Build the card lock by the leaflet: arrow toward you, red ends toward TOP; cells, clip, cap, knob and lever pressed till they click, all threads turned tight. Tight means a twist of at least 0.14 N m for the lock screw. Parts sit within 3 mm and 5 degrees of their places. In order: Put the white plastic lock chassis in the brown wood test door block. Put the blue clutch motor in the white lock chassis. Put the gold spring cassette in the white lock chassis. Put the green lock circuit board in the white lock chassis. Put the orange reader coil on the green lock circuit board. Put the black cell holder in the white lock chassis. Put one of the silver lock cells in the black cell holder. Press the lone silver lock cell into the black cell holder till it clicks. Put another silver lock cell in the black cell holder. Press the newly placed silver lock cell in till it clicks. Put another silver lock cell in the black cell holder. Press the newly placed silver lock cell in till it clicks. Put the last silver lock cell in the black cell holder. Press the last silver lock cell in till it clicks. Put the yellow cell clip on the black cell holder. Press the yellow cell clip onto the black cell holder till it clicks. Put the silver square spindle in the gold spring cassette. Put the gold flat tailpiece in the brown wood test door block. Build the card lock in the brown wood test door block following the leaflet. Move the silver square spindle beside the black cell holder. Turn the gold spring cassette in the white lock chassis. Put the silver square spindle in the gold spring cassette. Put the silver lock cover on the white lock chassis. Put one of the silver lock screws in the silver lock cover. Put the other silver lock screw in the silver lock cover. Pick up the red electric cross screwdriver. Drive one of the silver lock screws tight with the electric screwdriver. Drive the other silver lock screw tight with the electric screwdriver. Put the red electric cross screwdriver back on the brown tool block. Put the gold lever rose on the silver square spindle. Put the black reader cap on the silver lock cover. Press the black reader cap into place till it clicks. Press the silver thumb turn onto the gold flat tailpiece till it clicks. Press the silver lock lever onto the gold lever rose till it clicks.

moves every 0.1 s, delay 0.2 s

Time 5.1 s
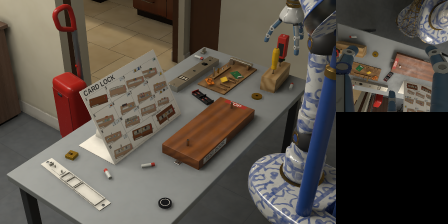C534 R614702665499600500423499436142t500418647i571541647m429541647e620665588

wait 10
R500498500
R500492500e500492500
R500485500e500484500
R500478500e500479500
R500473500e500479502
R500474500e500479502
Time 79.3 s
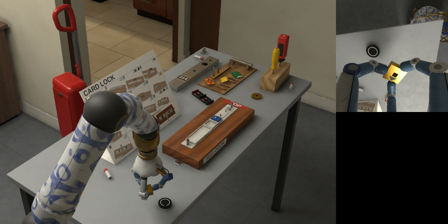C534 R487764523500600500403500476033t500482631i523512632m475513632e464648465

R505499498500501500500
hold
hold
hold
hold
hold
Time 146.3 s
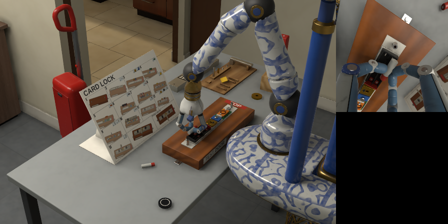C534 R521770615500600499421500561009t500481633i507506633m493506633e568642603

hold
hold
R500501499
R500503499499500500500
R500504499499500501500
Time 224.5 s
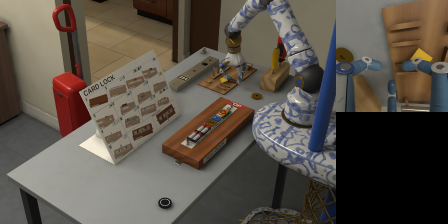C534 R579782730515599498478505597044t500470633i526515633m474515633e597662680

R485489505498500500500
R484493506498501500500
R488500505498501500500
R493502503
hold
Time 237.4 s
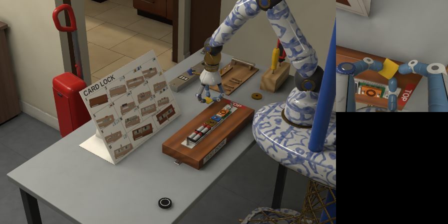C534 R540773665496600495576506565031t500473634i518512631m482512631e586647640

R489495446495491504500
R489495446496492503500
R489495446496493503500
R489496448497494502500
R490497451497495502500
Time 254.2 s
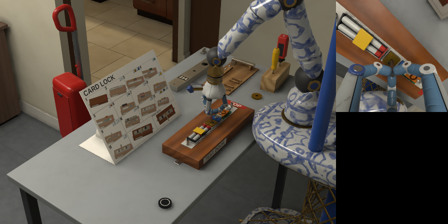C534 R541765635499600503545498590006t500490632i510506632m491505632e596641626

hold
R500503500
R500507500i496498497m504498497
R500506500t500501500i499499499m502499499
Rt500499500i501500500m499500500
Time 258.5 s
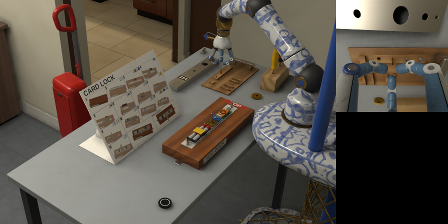C534 R563775752500600499592501540019t500482633i515509633m485509633e585674683

hold
hold
R501506500
R502513499500501500500
R502516499
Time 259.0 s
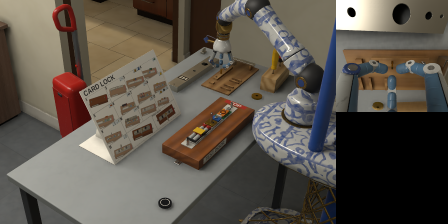C534 R563777752500600500592500540019t500482633i515509633m485509633e584675683

R501514500
R501508500
R500503500501500500500
hold
Rt500503500i498499500m503498500
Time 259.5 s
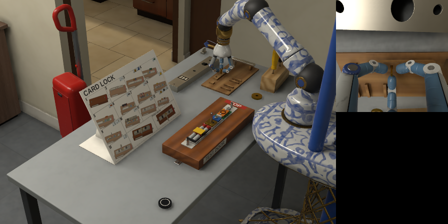C534 R564783751500600500592500539019t500482633i515509633m485509633e584677685

Rt500505500i496497500m505497500
Rt500505500
Rt500505500i496497500m505497499
Rt500504500i496498500m505497499
Rt500504500i495498500m505497500
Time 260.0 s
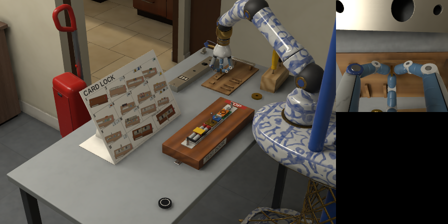C534 R564783751500600500592500539009t500488633i511506633m490506633e583677684

Rt500505500i495498500m504498500
Rt500501499i499499499m501500499
Rt500502497i497497496m503498496
hold
Rt500504498i495497497m504497497
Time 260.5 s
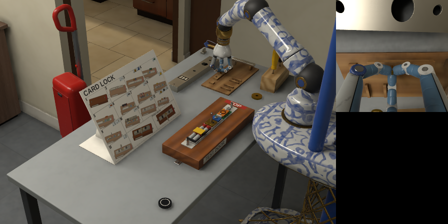C534 R564783751500600500592500539003t500490633i509505633m493504632e583677684

Rt500503499i496497498m503498499
hold
R500499500
R500497500
R500493500
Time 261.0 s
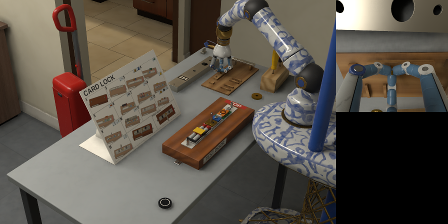C534 R564783751500600500592500539002t500490633i508505633m493504633e583677684

R501488500
R501486500
R500487500
R499491500
R500496500
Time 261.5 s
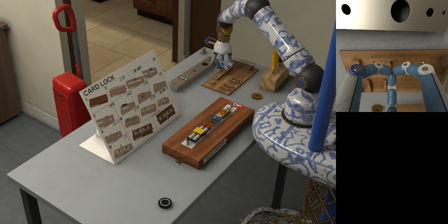C534 R564777752500600500592500539002t500490633i509505633m493504633e584674683

hold
hold
R497498488
R494497474499500499500
R492494460
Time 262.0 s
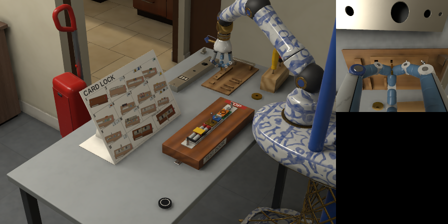C534 R563776750500600500592500539002t500490633i509505633m493504633e584673682

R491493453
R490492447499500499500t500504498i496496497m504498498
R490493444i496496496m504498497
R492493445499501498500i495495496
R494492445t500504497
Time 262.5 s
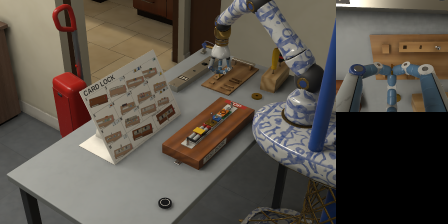C534 R558773726501600500592499539002t500490633i509505633m493504633e583660666

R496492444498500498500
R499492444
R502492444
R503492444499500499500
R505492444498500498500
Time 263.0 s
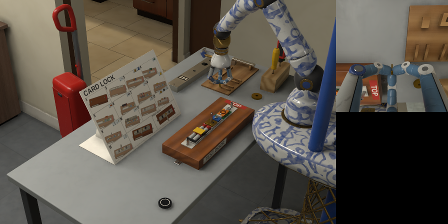C534 R557769697503600499592498539002t500490633i509505633m494504632e587649648

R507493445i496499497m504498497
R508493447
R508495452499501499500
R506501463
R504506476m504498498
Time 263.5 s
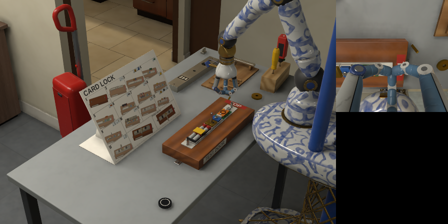C534 R560765669504600498592497538000t500492632i507503632m494503631e597641635

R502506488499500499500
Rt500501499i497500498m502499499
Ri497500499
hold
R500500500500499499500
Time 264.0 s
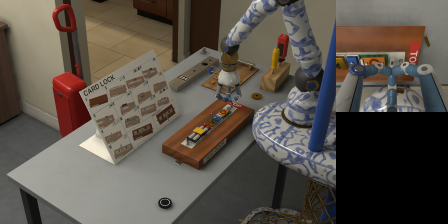C534 R561767662505600497592496538000t500492632i507504632m494503632e598640633

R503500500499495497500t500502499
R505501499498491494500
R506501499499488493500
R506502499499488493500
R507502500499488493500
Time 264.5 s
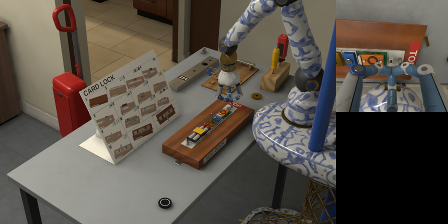C534 R563768662513599496587491548000t500492632i507504632m494504632e595641633

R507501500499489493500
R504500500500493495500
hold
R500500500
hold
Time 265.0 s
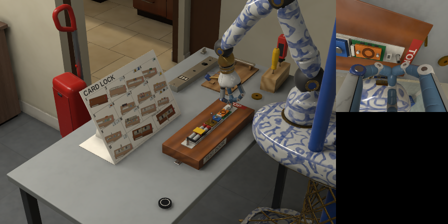C534 R566768662522598498578484560000t500492632i507504632m494504632e592643632

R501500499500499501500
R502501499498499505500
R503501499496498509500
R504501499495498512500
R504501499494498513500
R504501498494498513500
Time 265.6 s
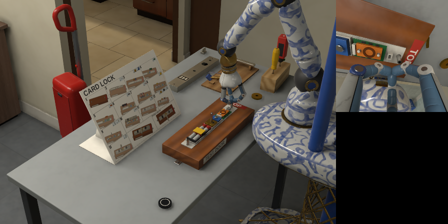C534 R566769661514599495578492563000t500492632i507504632m494504632e597641634

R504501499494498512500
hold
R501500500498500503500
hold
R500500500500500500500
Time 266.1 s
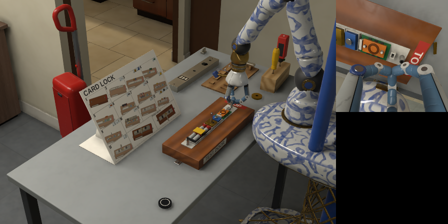C534 R568769661496599487576511564000t500492632i507504632m494504632e603639638

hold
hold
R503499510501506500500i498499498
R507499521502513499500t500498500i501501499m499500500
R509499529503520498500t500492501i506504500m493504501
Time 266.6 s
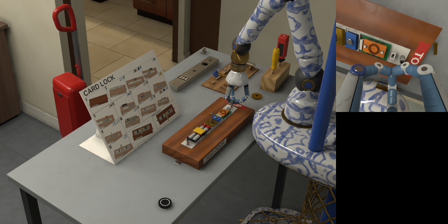C534 R567769661496599487576512564000t500492632i507504632m494504632e603639638

R508500530504525498500t500489501i510506501m489506501
R508501530504528497500t500490501i509505501m490506501
R509502529504528496500m493504500
R509505530504527496500t500498500
R508511530504527496500i501501500
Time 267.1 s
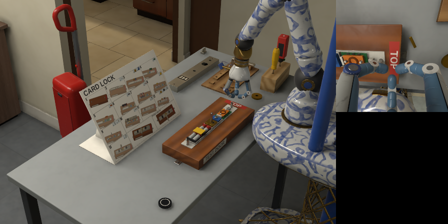C534 R572769676496600494596506529022t500480633i516509633m484509633e601640641

R507521526503522497500
R506530520502515497500
R503530512501507499500
R501524505501502500500
R501513500
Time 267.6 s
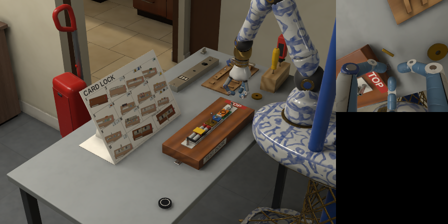C534 R576779689501600499600499491025t500479633i518510633m482510632e589648649

hold
R500500500
hold
R500501500
R500504499
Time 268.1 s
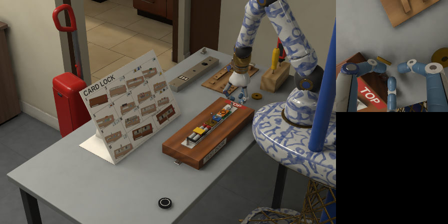C534 R576784689501600500600499491025t500479633i518510633m482510632e587649652

R501509499500501500500
R502511500
R502510501
R501507500500500501500
R500505500
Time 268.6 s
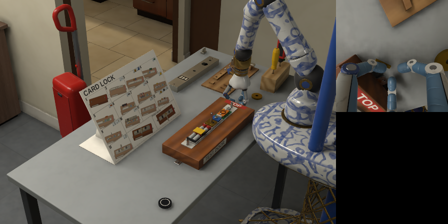C534 R577788689501600500600499490025t500479633i518510633m482510632e586652655

R500503500
hold
R503501503
R505501507
R506501509t500499501
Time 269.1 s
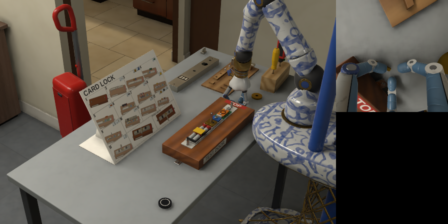C534 R577789690500600500600500490025t500480632i518510633m482510632e586652657

R506501510
R506501510
R506500509
R506499508
R505499508
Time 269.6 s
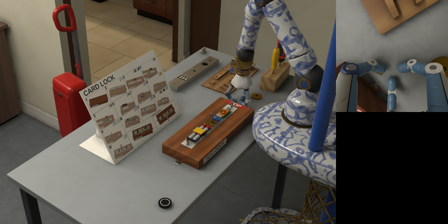C534 R580790694500600500599500490025t500479633i518510633m482510632e587653660

hold
R501499502
R500495500
R500491500
R500490500
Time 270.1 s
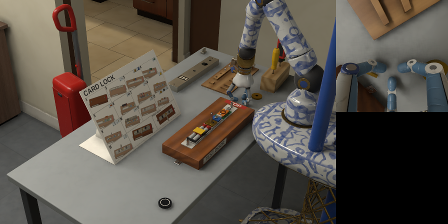C534 R581788696500600500599500490025t500479633i518510633m482510632e588653660

R500490500
hold
hold
hold
R493499494500500507500t500503500i497498500m502499500
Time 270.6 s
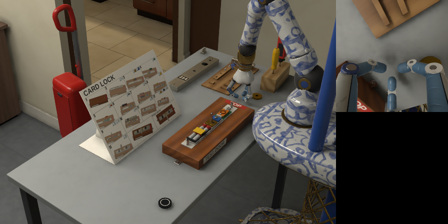C534 R581785696500600500599500490025t500479633i518510633m482510632e589651658

R487498489501500514500t500502499i497498499m502499499
R488497489502500515500t500504498i495497497m505497498
R489498491501500513500t500500499i499500500m501500500
R489500491501499512500t500502499i497499499m502499499
R491500493501500510500t500500501i501501501m499500501
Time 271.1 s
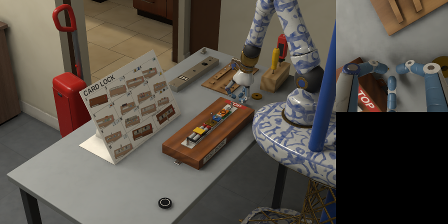C534 R575785692480598502598520490018t500482632i514508632m485509631e601648663

R495499496501500507500t500501500i499499499m502499499
R498499499500500503500t500500501i502501501m499500501
hold
hold
R502502500500495501500
